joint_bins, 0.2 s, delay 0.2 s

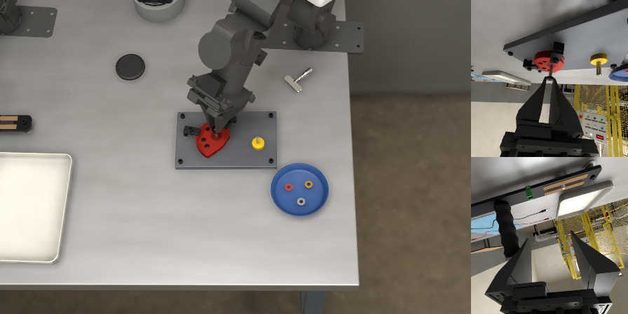R joints -20 -49 148 32 64 -13, 289 -316 115, 79 17 -59, -13 99 10, 75. L joints 34 -26 147 16 90 0, 291 146 59, 57 -38 -73, 56 83 0, 13. Camera 897 286 1273, -41 -8 -91, -9 100 -5

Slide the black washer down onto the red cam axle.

128 128 128 128 128 128 255 128 129 129 127 128 128 9
